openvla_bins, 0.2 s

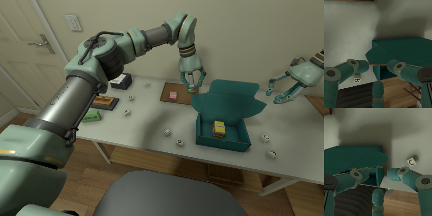R 459 -45 526, -30 63 72, 66 68 -32, 32, tips 0 -24 146, 21 12 146, -21 12 146. L 143 -95 581, 30 72 63, 91 -42 4, 32, tips 0 24 147, 20 -12 147, -21 -12 147. Base. Camera 1371, 0 -71 -70

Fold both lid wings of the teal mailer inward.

128 126 130 128 126 126 57 128 128 128 128 128 128 128 128 128 128 128 128 128 128 128 58 128 128 128 128 128 128 128 128 128 128 128 128
